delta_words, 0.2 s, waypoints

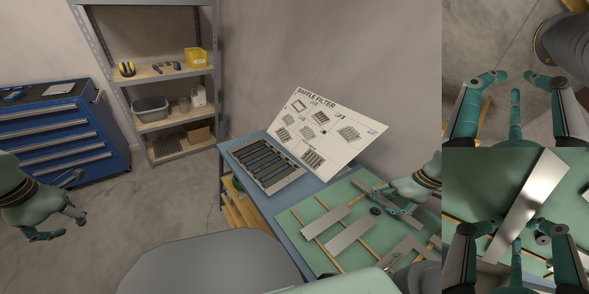R 630 543 270, -4 100 4, -88 -1 -48, 42, tips 0 -32 147, 22 16 145, -23 16 145. L -412 427 154, 0 100 0, 100 0 1, 34, tips 0 25 147, 22 -12 146, -21 -13 147. Base. Camera 1432, 0 68 73, 100 0 0

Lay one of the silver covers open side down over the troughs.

R left 2 up 24 ccw 1 close 15t500510497i496492498m503493498 L tipaway 0 close 1t500500500i500500501m500500500 B500500500
